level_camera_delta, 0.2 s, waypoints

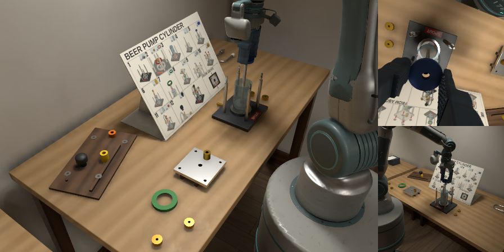R 167 471 921, -6 99 -8, -56 -10 -82, 44. Base. Camera 695, 0 62 78, 100 0 0

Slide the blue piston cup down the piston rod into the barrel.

R500504500500500500497 B500500500
